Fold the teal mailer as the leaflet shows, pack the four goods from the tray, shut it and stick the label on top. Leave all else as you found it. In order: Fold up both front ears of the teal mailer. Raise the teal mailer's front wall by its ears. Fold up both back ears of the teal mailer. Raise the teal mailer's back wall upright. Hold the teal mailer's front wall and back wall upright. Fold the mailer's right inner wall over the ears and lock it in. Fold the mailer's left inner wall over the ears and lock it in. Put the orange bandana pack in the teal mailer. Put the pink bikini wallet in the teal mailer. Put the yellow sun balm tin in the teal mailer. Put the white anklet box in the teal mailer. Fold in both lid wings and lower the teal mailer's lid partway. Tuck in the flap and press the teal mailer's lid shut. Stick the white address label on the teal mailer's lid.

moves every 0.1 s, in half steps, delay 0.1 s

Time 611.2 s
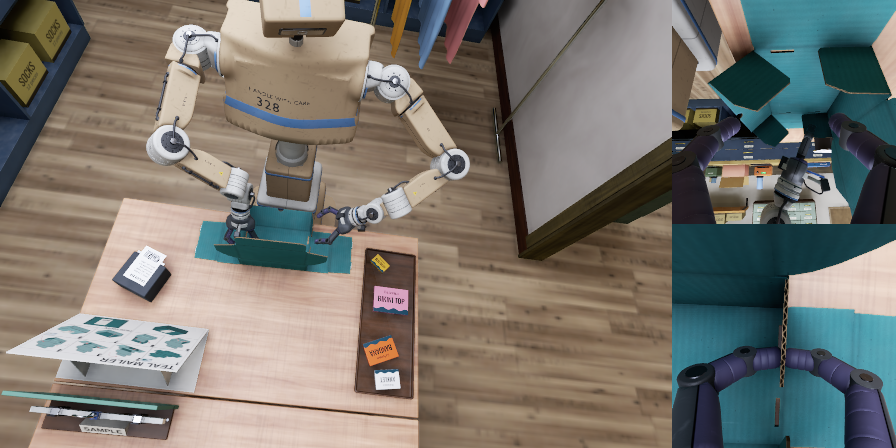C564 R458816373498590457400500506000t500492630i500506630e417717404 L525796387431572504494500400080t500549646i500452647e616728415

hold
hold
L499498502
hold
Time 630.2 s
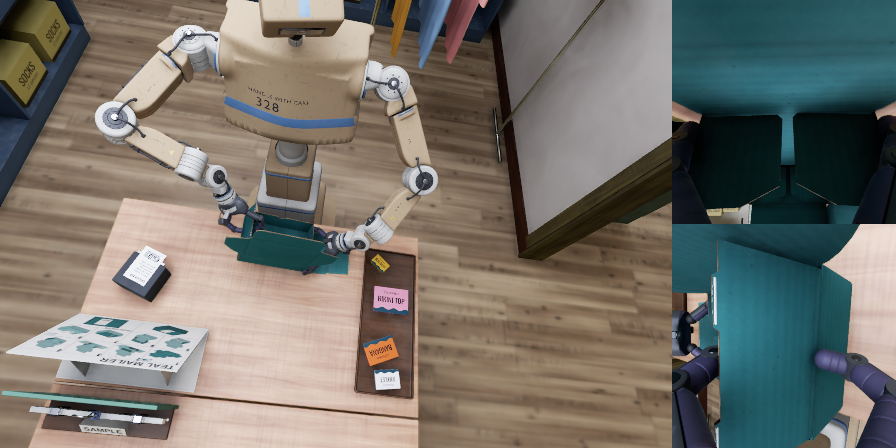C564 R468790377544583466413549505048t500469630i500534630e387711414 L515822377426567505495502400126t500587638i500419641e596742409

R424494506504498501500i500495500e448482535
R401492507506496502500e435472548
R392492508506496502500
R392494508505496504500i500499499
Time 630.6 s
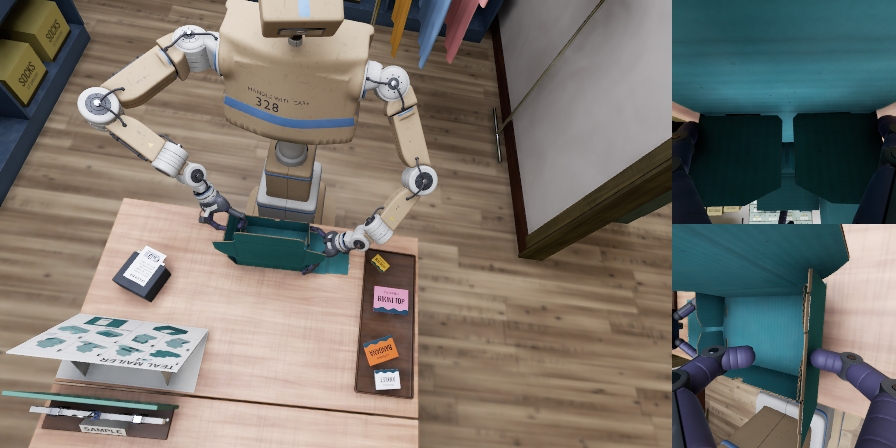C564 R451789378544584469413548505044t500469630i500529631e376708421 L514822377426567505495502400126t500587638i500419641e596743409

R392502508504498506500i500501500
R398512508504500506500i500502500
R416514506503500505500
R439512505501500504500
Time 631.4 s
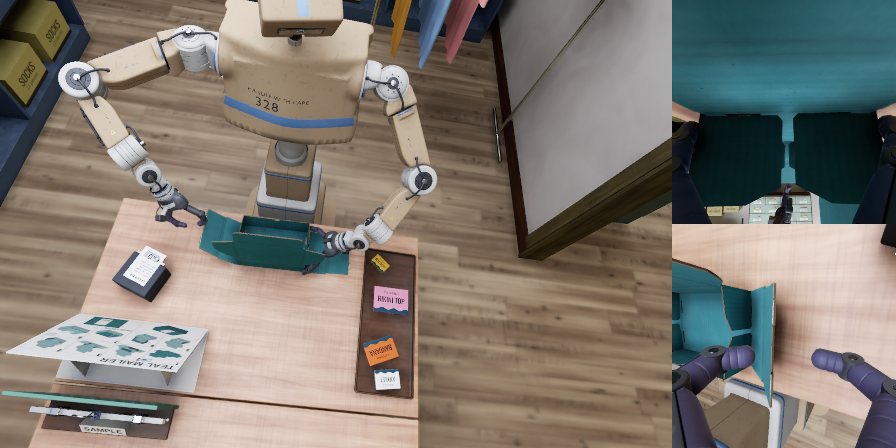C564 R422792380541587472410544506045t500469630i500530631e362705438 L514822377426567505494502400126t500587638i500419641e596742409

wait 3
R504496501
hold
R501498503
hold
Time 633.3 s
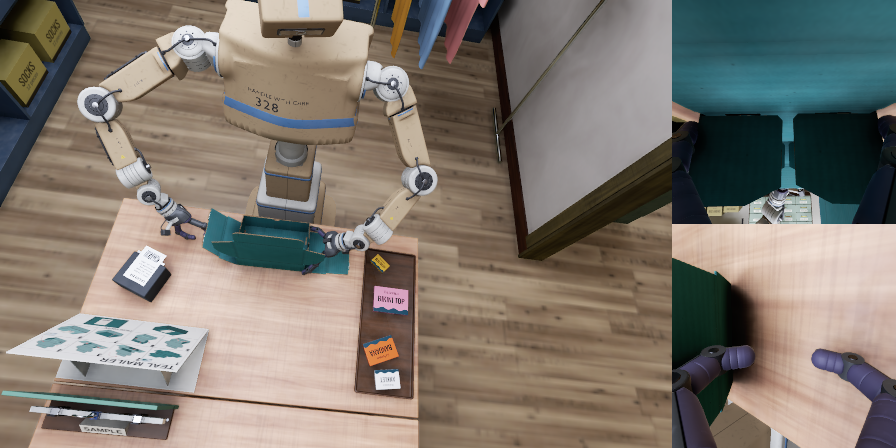C564 R426815380558576471422562505045t500469630i500530631e367721437 L514822377426567505494502400126t500587638i500419641e596743409

R583458498497500478500
R585464499499500485500
R585474499
R578486499
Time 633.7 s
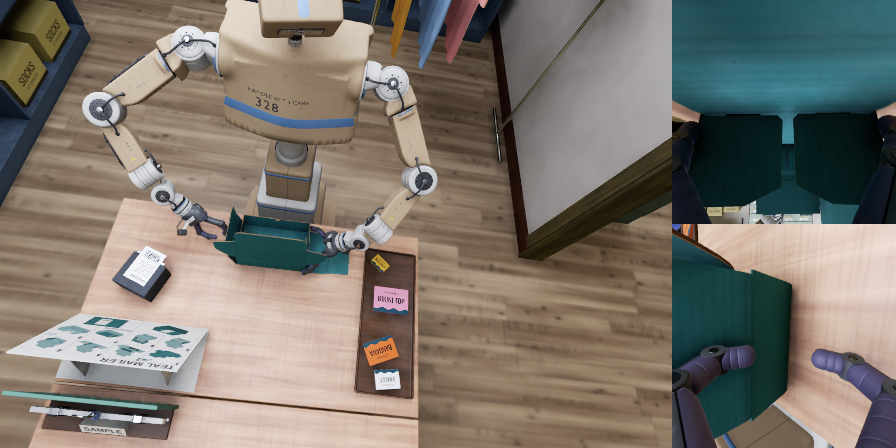C564 R444808379569565469432574504045t500469630i500530631e369724435 L514822377426567505495502400126t500587638i500419641e596743409

R570496500
R557504500501500504500
R548510501499500508500
R533508503499500508500
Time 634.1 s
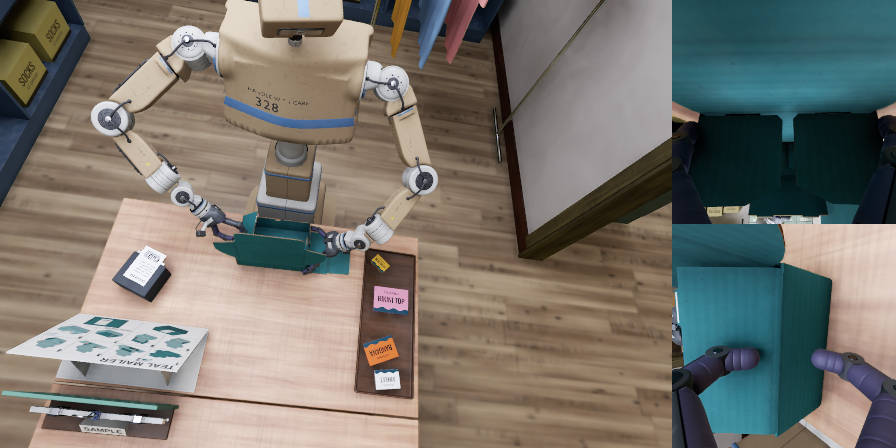C564 R457808378568567470431573505041t500473627i500530631e374727430 L515822377426567505494502400126t500587638i500419641e596743409

Rt500495503
R501502503t500497503
Rt500497503
hold
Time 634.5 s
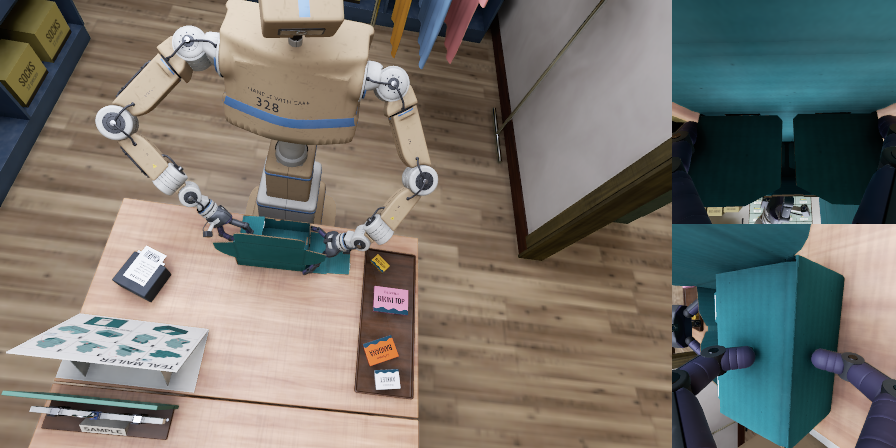C564 R460808378567568469430571505045t500468630i500530631e377728428 L515822377426567505495502400126t500587638i500419641e596743409

hold
Rt500500501
R499502502501500504500
R504504501502500520500
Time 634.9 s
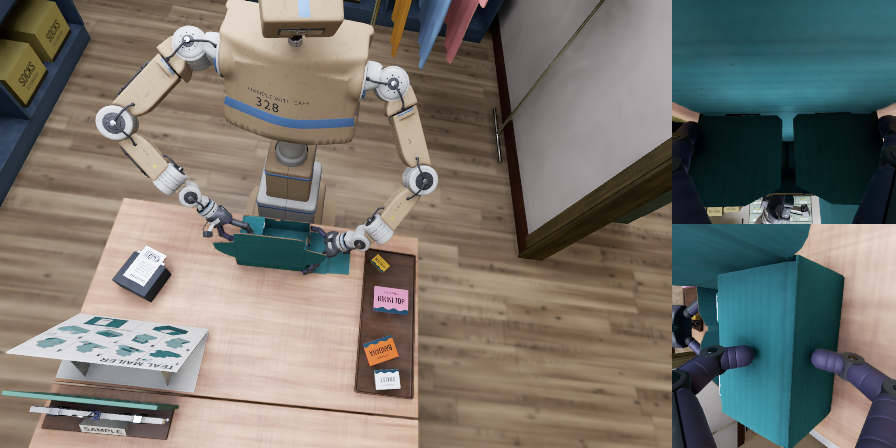C564 R460808378566568469429571505046t500467631i500530631e377728428 L515822377426567505495502400126t500587638i500419641e596743409

R508506501503500535500
R508506501503500543500t500501500
R508508503502500545500
R506510502502500545500t500501500e575472441
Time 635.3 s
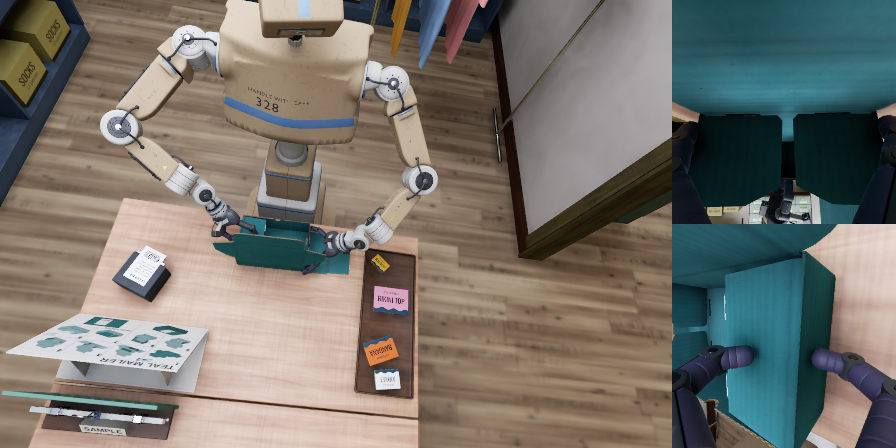C564 R462810378548583471415552506046t500468631i500530631e383724421 L515822377426567505495502400126t500587638i500419641e596743409

R504512501501500547500t500501500
R500514500501502549500t500500501i500499500
R497516501499502548500t500501500i500495499
R495518503493502546500t500502499i500494498
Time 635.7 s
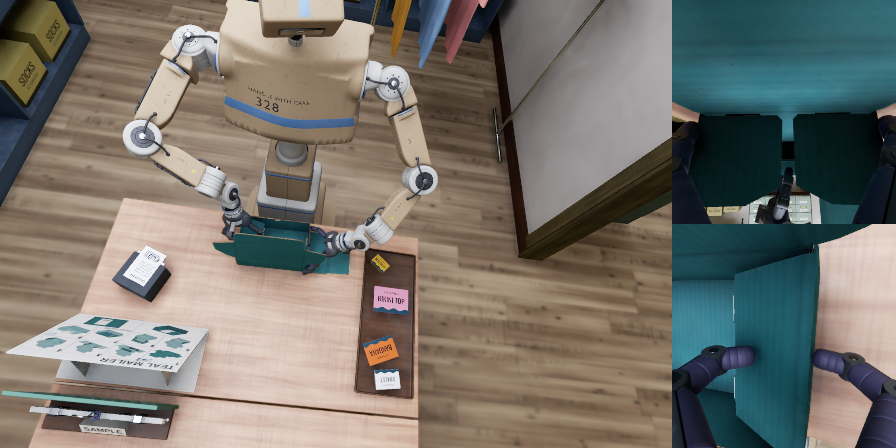C564 R462814378519594471402521506045t500469631i500530631e400720409 L515822377426567505495502400126t500587638i500419641e596742409

R491522503487502544500
R487528502480500535500t500504499i500494499
R480530502475500525500i500497500
R476528503472500516500t500502500i500499501
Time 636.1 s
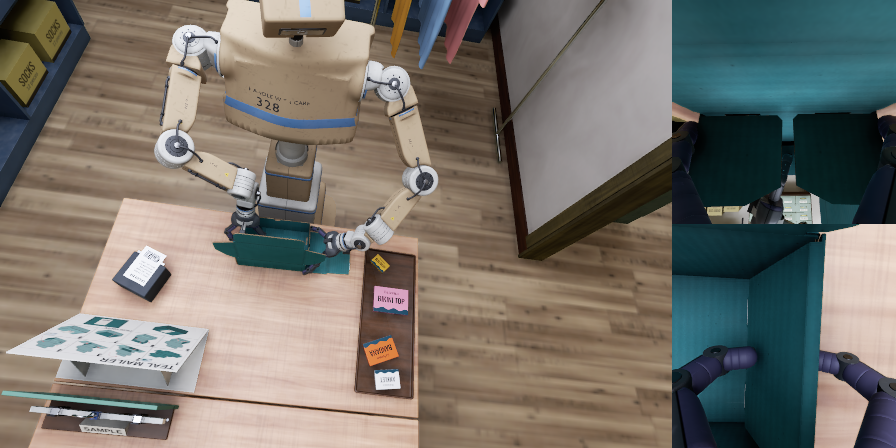C564 R460819378493592461400495506037t500471629i500525629e419722405 L515822377426567505495502400126t500587638i500419641e596743409

R478522501473498510500t500497501i500507501
R487514502i500507501
Rt500497501i500505501
Rt500499501
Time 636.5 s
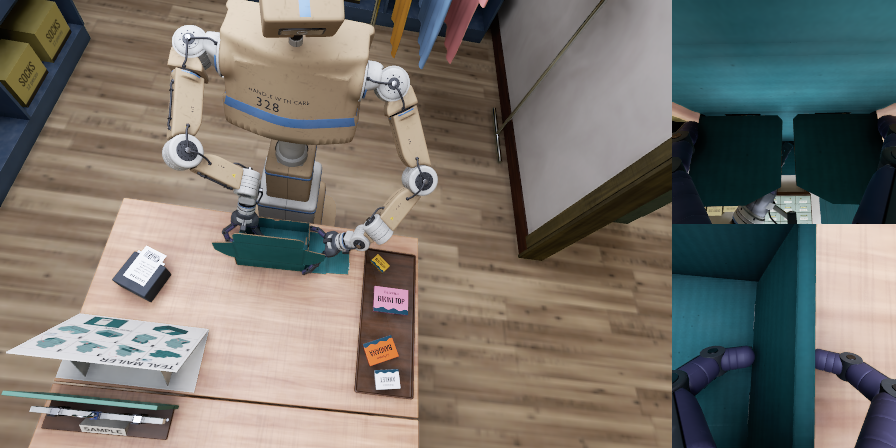C564 R457823377488585448401490507045t500468630i500529630e423728407 L514822377426567505495502400126t500587638i500419641e596743409

R497498503t500500501
R497498503498500499500t500499501i500495500
Rt500500501
Ri500495500
Ri500495500
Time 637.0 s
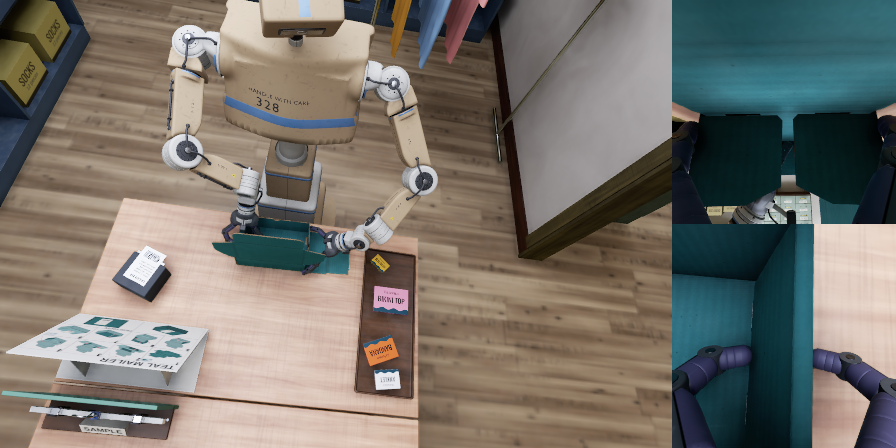C564 R457823378488584448401490507045t500466631i500527631e423728407 L514822377426567505495502400126t500587638i500419641e596743409

Ri500495500
Ri500495500
Ri500495500
Ri500495500
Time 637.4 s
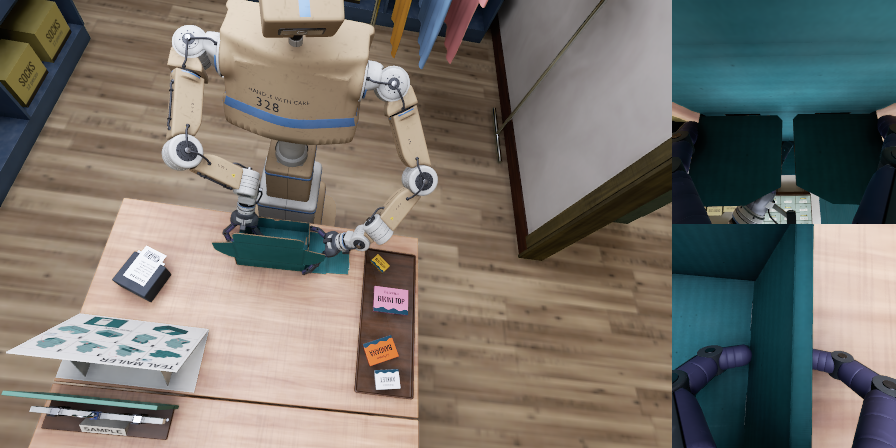C564 R457823378488584448401490507039t500466632i500521631e423728407 L514822377426567505495502400126t500587638i500419641e596743409

Ri500495500
R497496501i500495500
Ri500495500
Ri500495500
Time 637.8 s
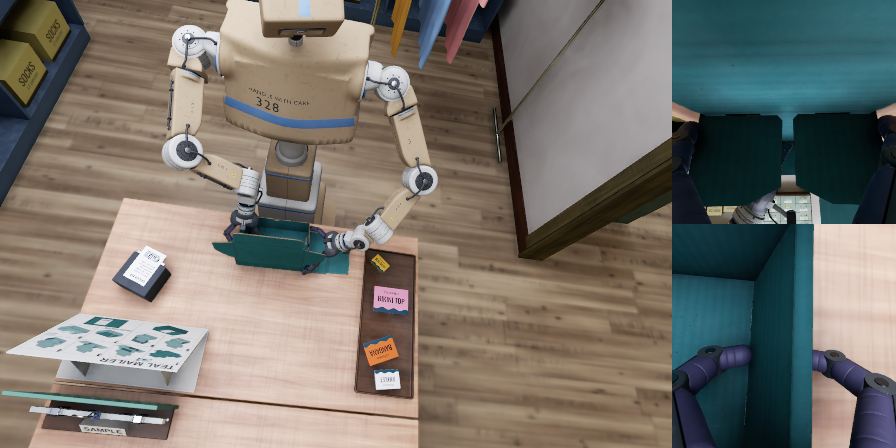C564 R457823378488584448401490507034t500466632i500516631e423728407 L514822377426567505495502400126t500587638i500419641e596743409

Ri500495500
Ri500498500
Rt500508498i500491495
Rt500515495i500483489
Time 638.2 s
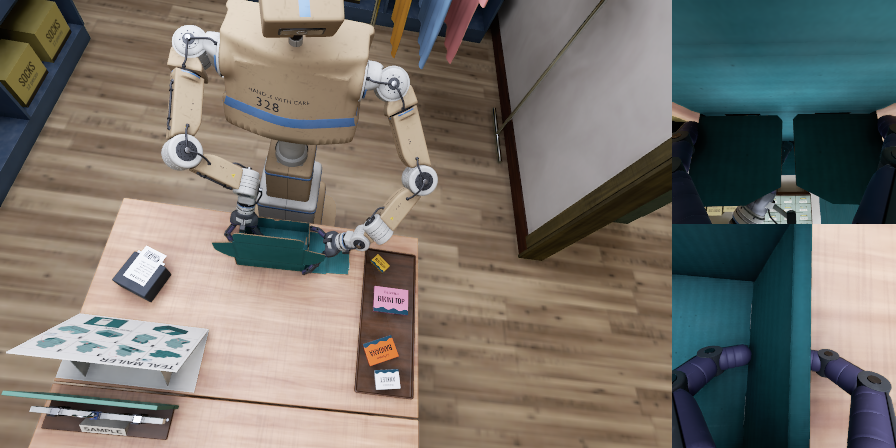C564 R457823377488584447401490507030t500465632i500512631e423728407 L514822377426567505495502400126t500587638i500419641e596743409

Rt500519492i500478484
R499496504t500517493
Rt500515492i500480486
Rt500515493i500477487
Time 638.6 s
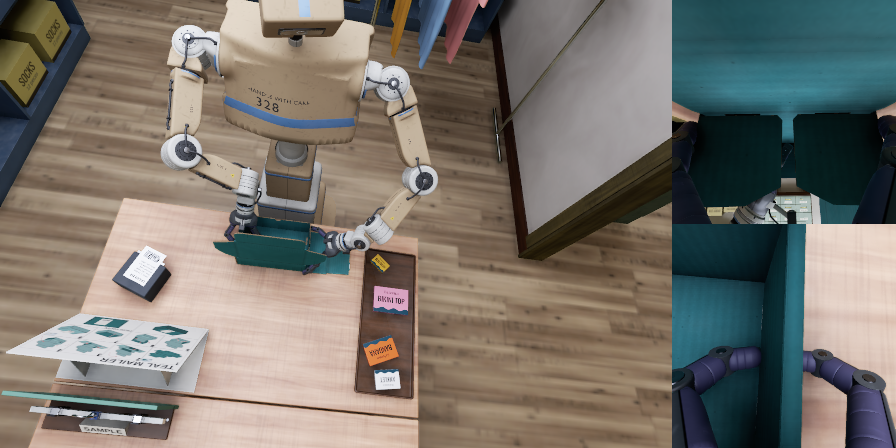C564 R456823377488584448401490507014t500476629i500506628e422728407 L515822377426567505494502400126t500587638i500419641e596742409

R503496503t500514494
R503496503500498500500t500513495i500477486
Rt500512495i500477484
Ri500477483
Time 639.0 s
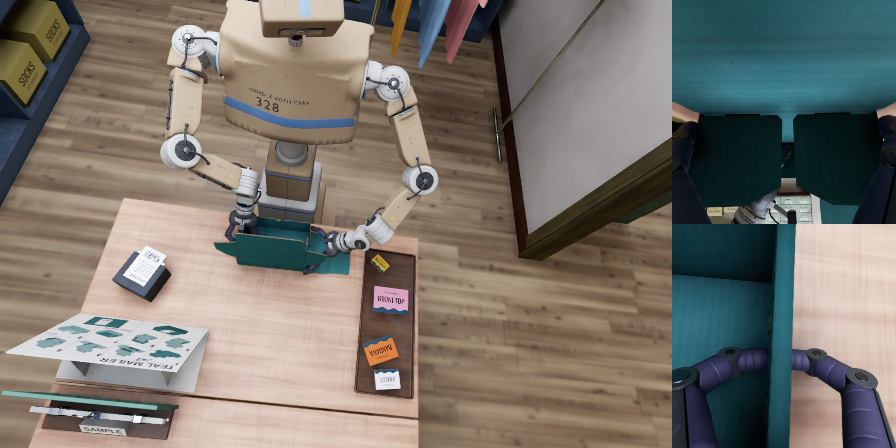C564 R455823377487584448401489506005t500481628i500502629e422728407 L515822377426567505495502400126t500587638i500419641e596742409

hold
Ri500476481
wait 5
Ri500476479
hold
hold
R506500502501500504500t500510494i500479482
R506506502501500511500t500507496i500482485
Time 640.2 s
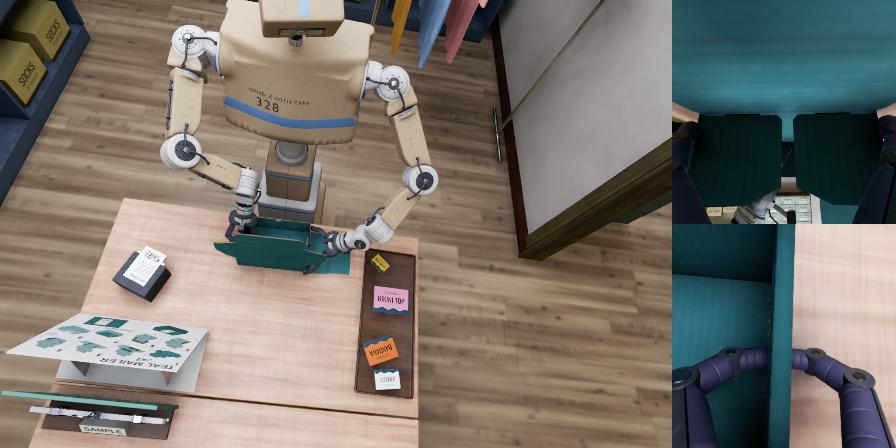C564 R455823377487584448401489506004t500481629i500502630e422728407 L515822377426567505495502400126t500587638i500419641e596742409

R507510504501500509500t500505497i500484488
R507514504500498506500t500504499i500486490
R505516504t500502500i500487492
R504518506502500501500t500503499i500489495
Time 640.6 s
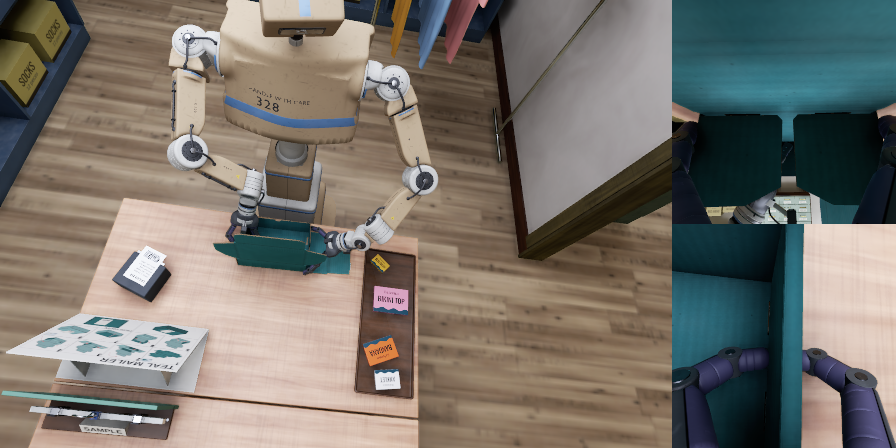C564 R455824377482583447402483507005t500481628i500503629e426729408 L515822377426567505495502400126t500587638i500419641e596742409

R504520506
R505522504t500502499i500490496
hold
Ri500490496
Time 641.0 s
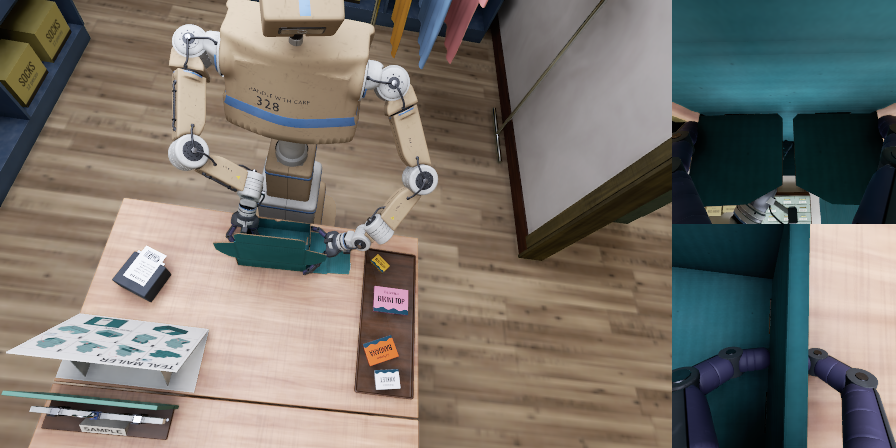C564 R456825377482584449402483506005t500482628i500504630e427730408 L515822377426567505495502400126t500587638i500419641e596742409

Rt500501500
Ri500491495
Lt500490505i500515506
R503518505 Lt500497502i500505502
Lt500501499i500499499
Lt500503498i500497498
L499498504t500504496i500495496
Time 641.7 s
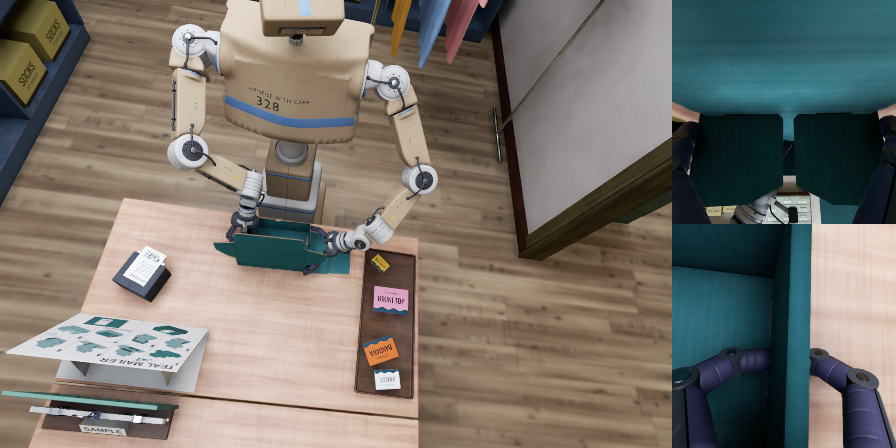C564 R456825377483585449402484506005t500482628i500504630e426729408 L515822377426567505495502400126t500589637i500418641e595743409

L517484506497502501500t500513488i500481488
L537468508496502501500t500513488i500482489
L554452516497500497500t500508493
L560438522497500489500t500502498
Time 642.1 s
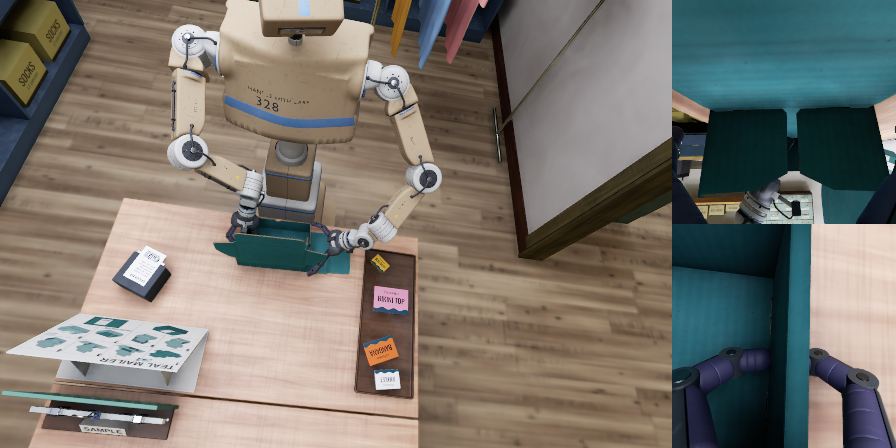C564 R456825377483585449402484506005t500482628i500504630e426729408 L519819378426567505494501400126t500599628i500404632e600741410

L561430525498502474500
L558430522500502462500t500501499i500497498
L550440515499500460500
L540450511499500464500
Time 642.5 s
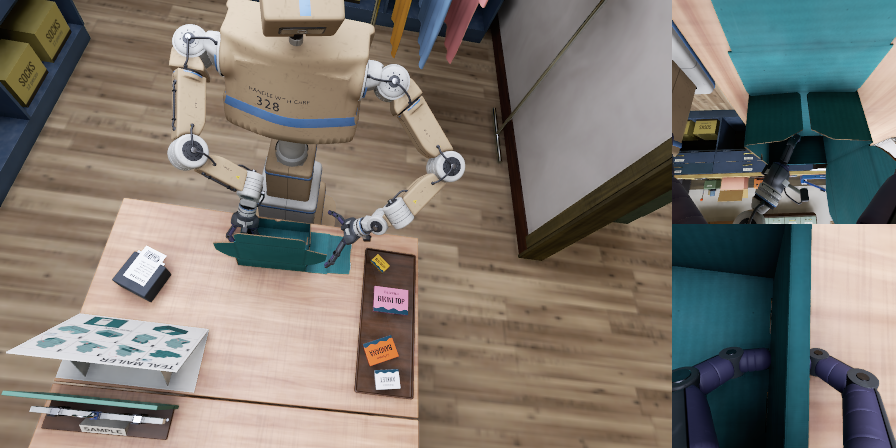C564 R456825377483585449402484506005t500482628i500504630e426729408 L532806382439579504494500400126t500600627i500400630e613729413

L523470506499502477500
hold
hold
hold
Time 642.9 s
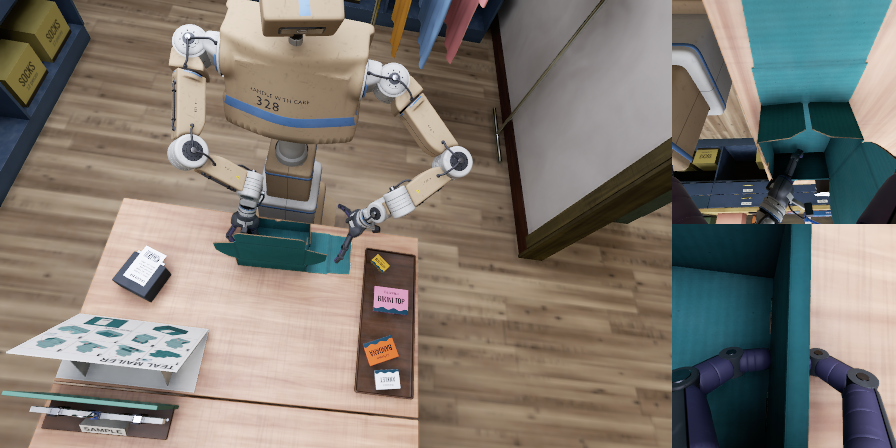C564 R456825377483585449402484506005t500482628i500504630e426729408 L539800384453588503494500400126t500601627i500398628e614723411

hold
Lt500497503i500504503
Lt500489510i500513510
Lt500480516i500522515
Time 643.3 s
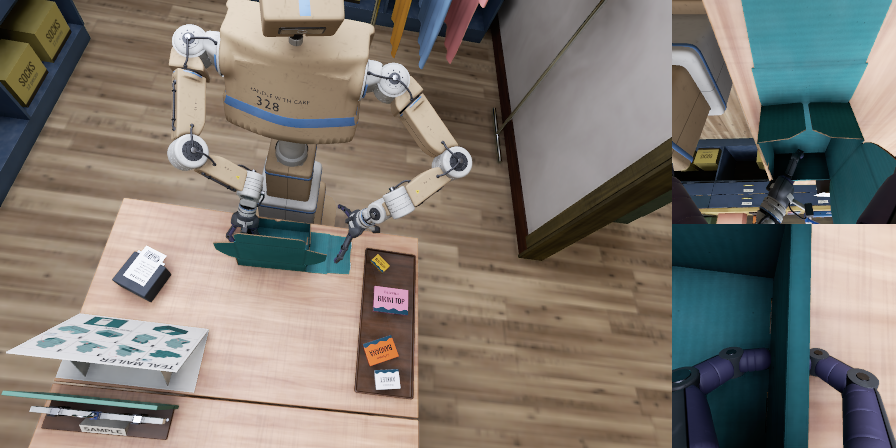C564 R456825377483585449402484506005t500482628i500504630e426729408 L538800384453588503494500400126t500599628i500400630e614723411

Lt500478516i500524515
Lt500484510
hold
hold
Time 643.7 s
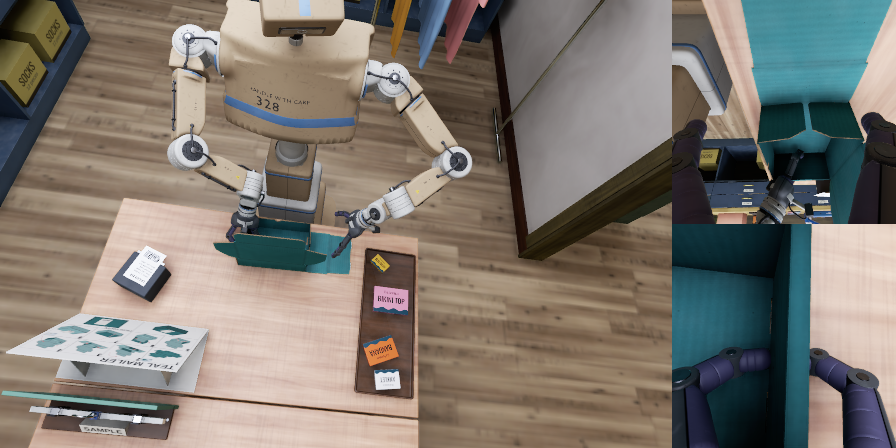C564 R456825377483585449402484506005t500482628i500504630e426729408 L538800383453588503494500400126t500576645i500423646e614723411

hold
L503498499494516500500t500495500i500507500
L506500494484534497500t500488500i500513500
R503516505497500503500 L508500490478546495500t500489500
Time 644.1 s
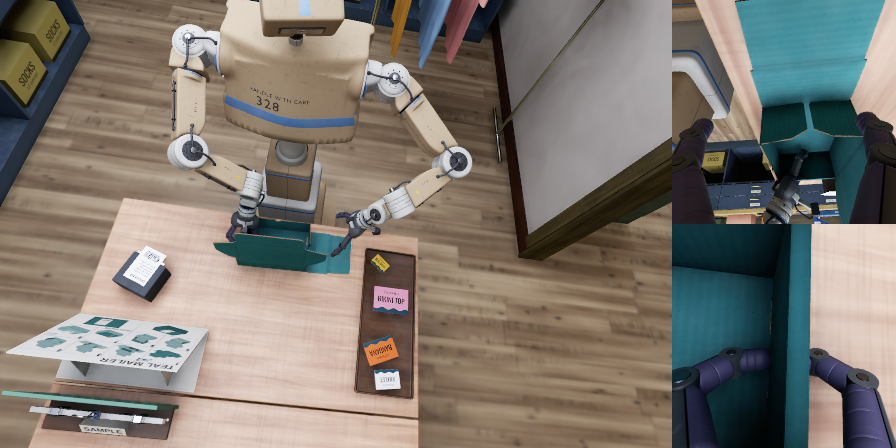C564 R456825377483585449402484506005t500482628i500504630e426729408 L539800383454589504485497401125t500571646i500430647e613723410

L510500489475554494500t500491500i500511500
L510500489475556494500t500493500i500511500
R503514505 L511500487475558494500t500494500i500512500
R503514505497500503500 L511502487473558493500t500495500i500511500
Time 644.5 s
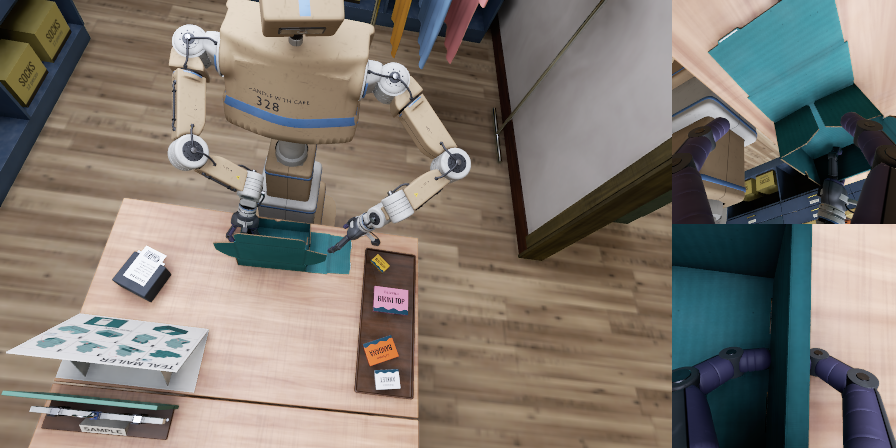C564 R456825377483584449402483506005t500482628i500504630e426729408 L542800380459591505447481417097t500558647i500444647e611721408

L511500487473556493500t500494500i500511498
R503512503 L512500489473558493500t500493500i500512493
R503512503497500503500 L510500489475556494500t500492500i500512488
L510502489473558493500t500492498i500512486
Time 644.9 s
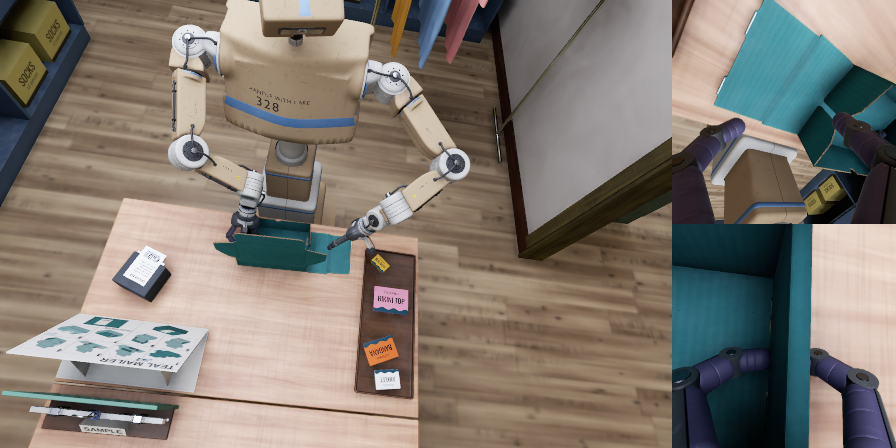C564 R456825377482584449402483506005t500482628i500504630e427729408 L544801377465594503417471452074t500551646i500460643e610719405

R503510505 L512504489473558493500t500492495i500504493
L514516490475556494500t500492492i500503495e499494497
L516530489478548495500t500491490i500502498e498500499
R503508505496500505500 L516542495486528497500t500490491i500500499
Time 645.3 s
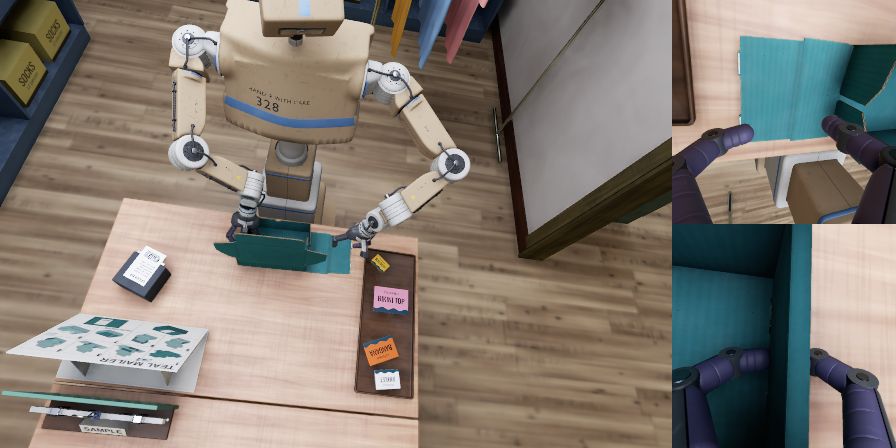C564 R456825377482584449402483506005t500482628i500504630e427730408 L548804374470595498405470496055t500540640i500468632e609717404

L515546501494510498500t500493499i500505498
L508528501498502499500t500503502i500501500
L502508501t500501498
Lt500498493
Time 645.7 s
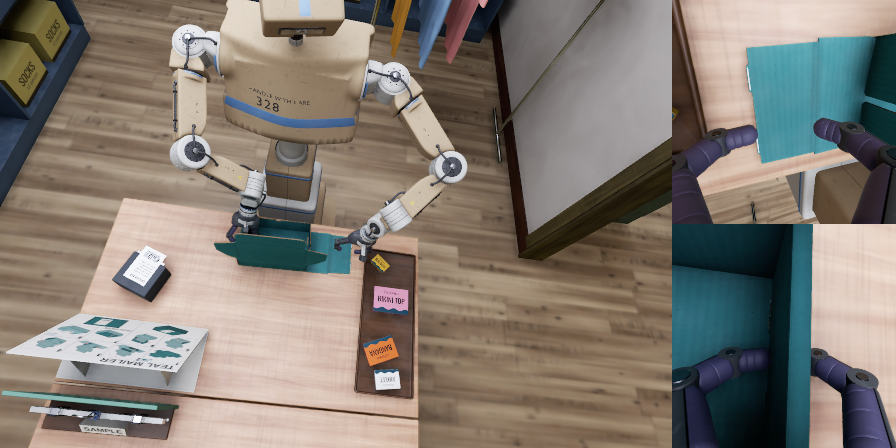C564 R456824377481584449402482505005t500482628i500504630e428730408 L550812373470596497405471506047t500535637i500471630e609720405

Lt500497497i500504498
R501508504498502499500 Lt500500499i500499500
R501510504497502491500 L503502503499498502500t500499499
R499508504496500482500 L507510504501498504500
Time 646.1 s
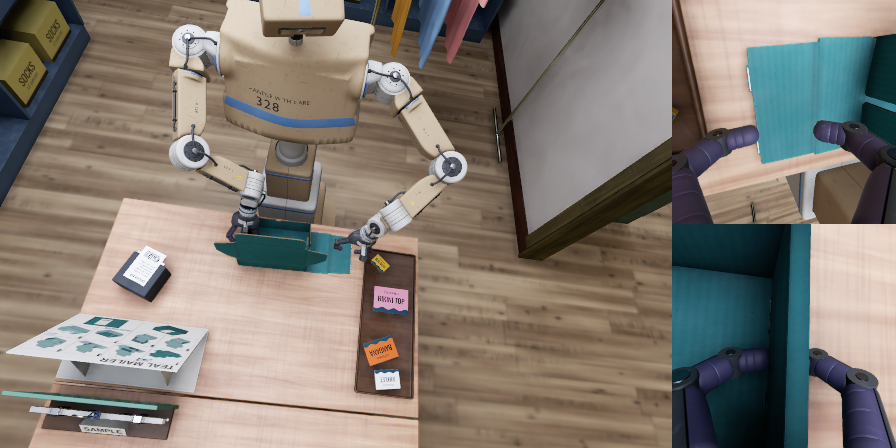C564 R456825377483584449402483506005t500482628i500503630e427729408 L550812373470595497405471506045t500532632i500471630e609720405

R499508504496500486500 L505526504499498508500
Ri500492496 L495538503500500513500
L487536502500500513500
L478526503500500513500
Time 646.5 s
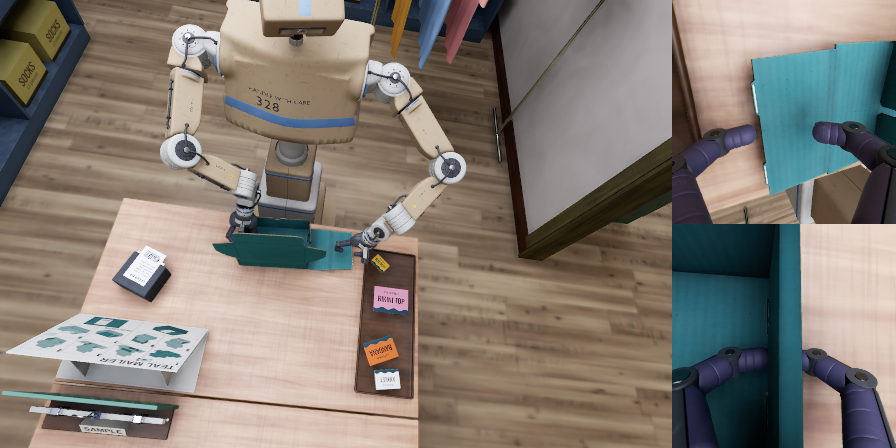C564 R456825377489585449401491507005t500481628i500503630e422728407 L551819373464593497407464505045t500531630i500470631e610724408

L472508503
L469492504
L478472503500500494500
L484456503498500487500
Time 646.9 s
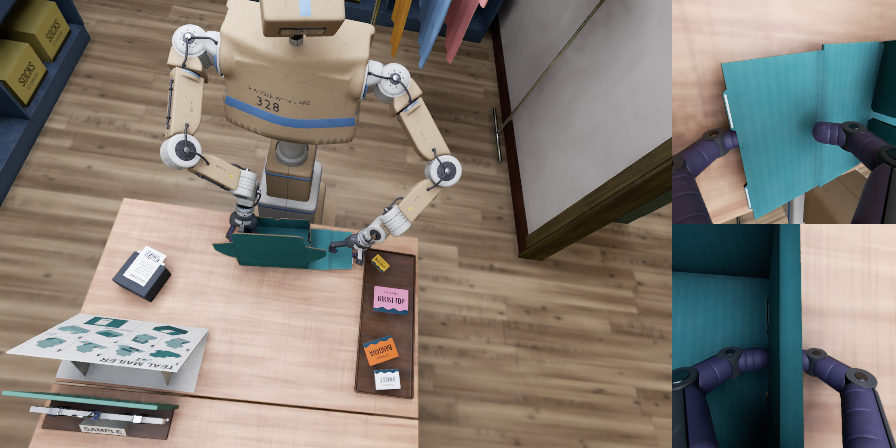C564 R456825377489585449401491506005t500481628i500503630e422728407 L545820374460592497408460505046t500531630i500469631e608727407

R499508504497500501500 L480448502492498485500
R499508504497500503500 L472444503489496488500
R501508504496500505500 L461436504487496494500i500501499
R501508504497500508500 L450428504486496497500
